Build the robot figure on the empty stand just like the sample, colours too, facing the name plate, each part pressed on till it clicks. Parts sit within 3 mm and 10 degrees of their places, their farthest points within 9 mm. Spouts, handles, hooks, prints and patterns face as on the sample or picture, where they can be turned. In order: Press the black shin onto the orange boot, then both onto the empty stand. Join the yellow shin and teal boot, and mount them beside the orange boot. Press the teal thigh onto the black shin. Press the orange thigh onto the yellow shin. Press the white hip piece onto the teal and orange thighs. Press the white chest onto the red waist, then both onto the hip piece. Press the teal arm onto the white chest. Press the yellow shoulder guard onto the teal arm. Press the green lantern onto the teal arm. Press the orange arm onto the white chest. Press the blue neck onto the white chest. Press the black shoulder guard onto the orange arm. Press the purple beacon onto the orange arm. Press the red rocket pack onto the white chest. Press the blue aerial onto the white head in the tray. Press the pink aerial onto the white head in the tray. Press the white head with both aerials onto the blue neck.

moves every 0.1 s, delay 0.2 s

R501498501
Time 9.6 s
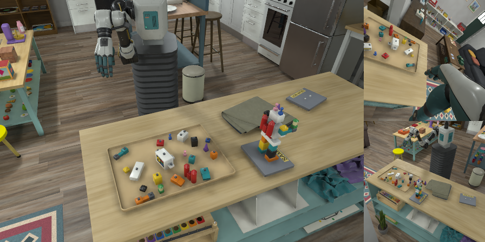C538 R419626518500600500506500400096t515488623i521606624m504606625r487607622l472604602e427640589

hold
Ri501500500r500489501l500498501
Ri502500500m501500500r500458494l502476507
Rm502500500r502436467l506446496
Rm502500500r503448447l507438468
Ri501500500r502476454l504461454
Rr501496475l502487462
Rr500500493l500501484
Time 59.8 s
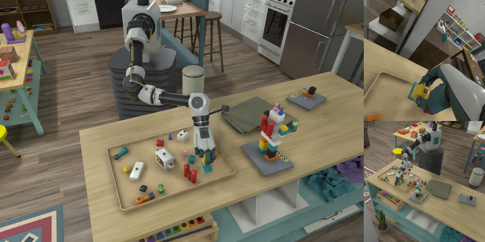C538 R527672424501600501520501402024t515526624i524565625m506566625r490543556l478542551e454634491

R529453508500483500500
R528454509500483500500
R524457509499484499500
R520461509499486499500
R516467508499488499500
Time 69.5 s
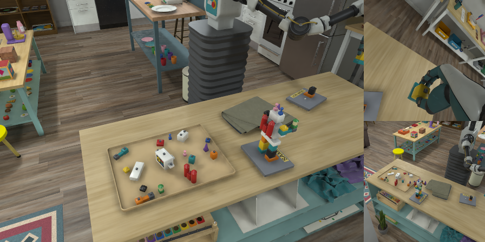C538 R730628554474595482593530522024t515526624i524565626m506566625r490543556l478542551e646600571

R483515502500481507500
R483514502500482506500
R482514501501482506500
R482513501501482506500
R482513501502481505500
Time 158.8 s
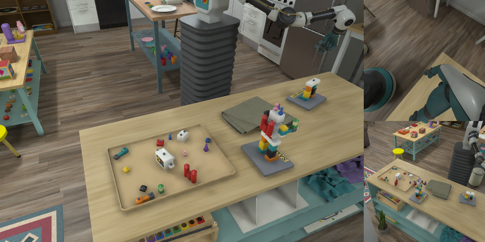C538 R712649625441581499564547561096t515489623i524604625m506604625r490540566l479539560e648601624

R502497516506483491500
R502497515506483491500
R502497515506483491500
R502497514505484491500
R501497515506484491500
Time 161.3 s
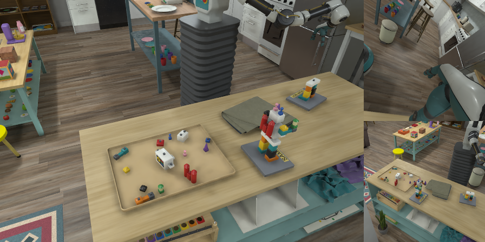C538 R721647649500600499490501600096t515489623i524604625m506604625r490540566l479539560e647605628

B471491471
B464489464
B460487459
B455486453
B452486450
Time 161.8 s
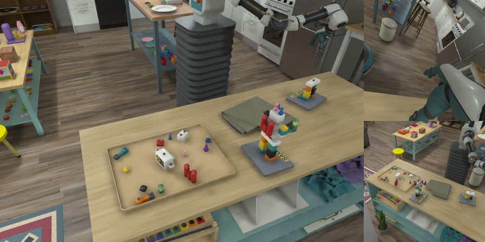C538 R703647617501600499501500600096t515489623i524604625m506604625r490540566l479539560e627605604

B449485447
R497497502500500500500 B449485447
B449485447
B450485448
B452485451
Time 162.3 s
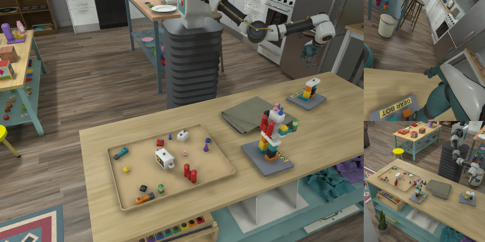C538 R665647569500600500521500598096t515489623i524604625m506604625r490540566l479539560e589605572

B457487455
B461488460
B468490467
B475492474
B482495481
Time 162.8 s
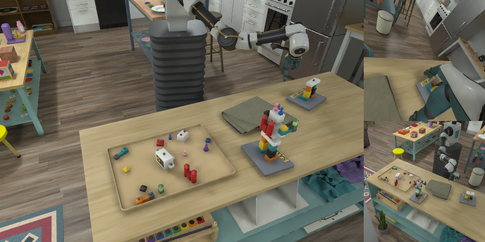C538 R627646536501600500536500593096t515489623i524604625m506604625r490540566l479539560e553605551

B490497489
B497498496
B498497496
B495494492
B491489487
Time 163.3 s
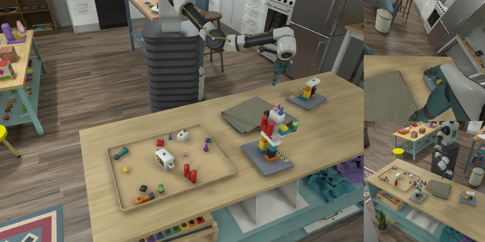C538 R618647529500600500540500591096t515489623i524604625m506604625r490540566l479539560e544605547

B487485482
B484482477
B482479473
B479476469
B477474466
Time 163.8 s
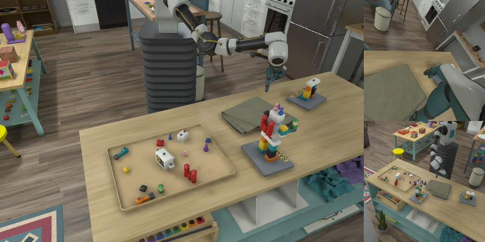C538 R598647508500600500548500588096t515489623i524604625m506604625r490540566l479539560e528605534

B475473464
B474471461
B472469459
B472469459
B471468458
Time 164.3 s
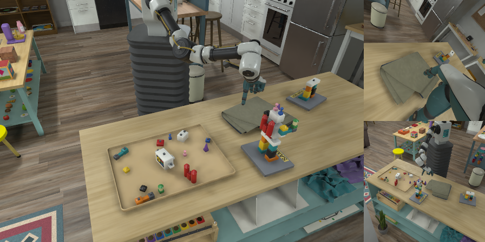C538 R567647482500600500559500581096t515489623i524604625m506604625r490540566l479539560e498605515

B471468458
B472469460
B473471461
B475473463
B477474466
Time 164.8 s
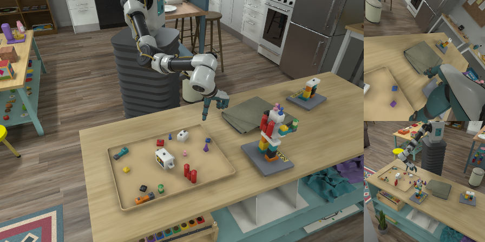C538 R524647455500600500571500571096t515489623i524604625m506604625r490540566l479539560e462605500

B479476469
B482479472
B484482476
B488485481
B491489486
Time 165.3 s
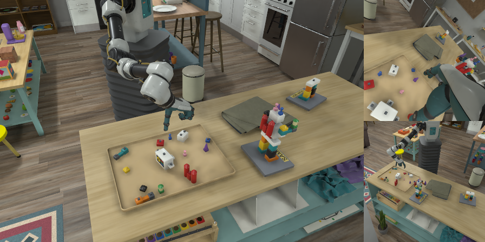C538 R491647441500600500578500562096t515489623i524604625m506604625r490540566l479539560e434605492

B494493491
hold
hold
hold
hold
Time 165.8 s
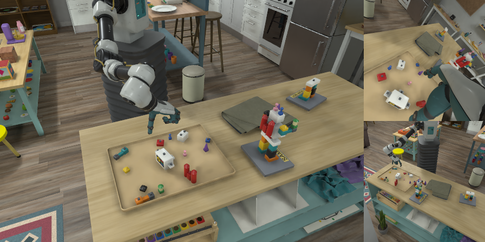C538 R482646438500600500580500560096t515489623i524604625m506604625r490540566l479539560e427605490

hold
hold
hold
hold
hold
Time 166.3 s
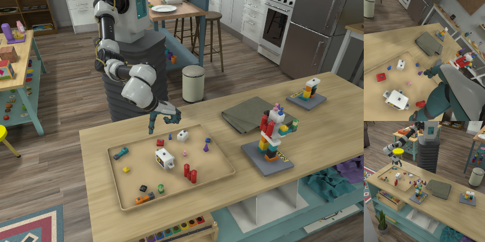C538 R482647438500600500580500560096t515489623i524604625m506604625r490540566l479539560e427605490

hold
R499501502e501502499
R499508502e501508499
R499517502e501516499
R499523502e502522500
R500527502e502524500
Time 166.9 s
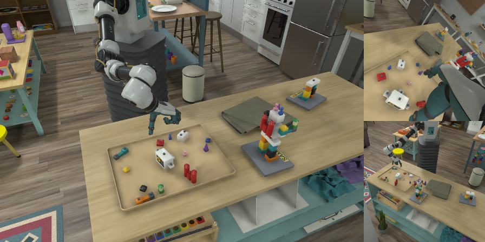C538 R482649438500600500580500560096t515489623i524604625m506604625r490540566l479539560e427608490

R500523502e501522499
R500517502e500520498
R499517502e500520498
R499518502e500521498
R499517501e500521498
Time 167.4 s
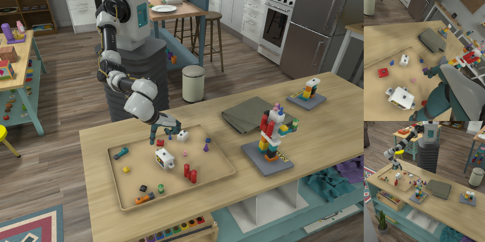C538 R483662438500600500580500560096t515489623i524604625m506604625r490540566l479539560e427620490

R499517501e499522497
R499516502e498522497
R499512502e497520497
hold
R499498502
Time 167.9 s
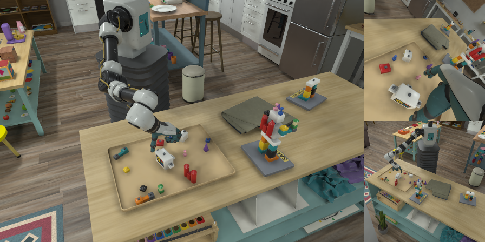C538 R482672438500600500580500560096t515489623i524604625m506604625r490540566l479539560e425631489

hold
hold
hold
hold
R498502504t500516501i500488500m500488500
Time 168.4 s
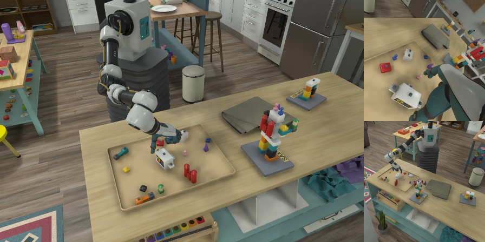C538 R482672438500600499580500560096t515489623i524604625m506604625r490540566l479539560e425632489

R495506507
R495512506t500514501i500489500m500488500
R496515504i500489500m500488500
R499515503t500506500i500494500m500495500
R499511502i500496500m500495500
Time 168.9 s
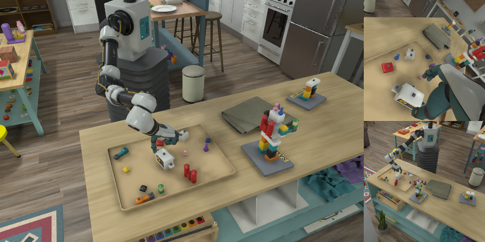C538 R481676439500600499580500560071t515505625i524591625m506592625r490540566l479539560e422634490

R499506501i500499500m500498500
R499501501t501518499i499491500m500490499r500500498l500500498
Rt500507500i500496500m500496500r500501500l500500499
Rt501521497i499488499m500489498r500501498l500500498
Rt499491500i501504500m500504500r500500501l500500501
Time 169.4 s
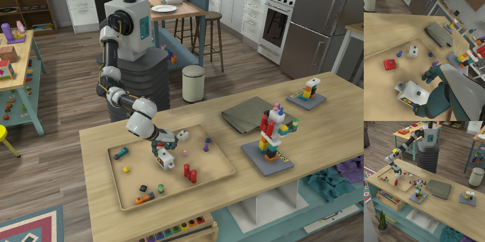C538 R481681439500600500580500560049t516517624i523581626m506581625r490540565l479539559e423635490

hold
Rt499485501i501507500m500507501
R499499502
hold
hold
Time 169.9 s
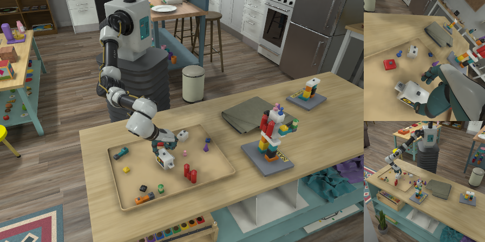C538 R481681439500600500580500560056t515512624i524583625m506583625r490540566l478539559e423635490

hold
R499503501
R499509501
R500514501501501500500
R500516502
R499514502
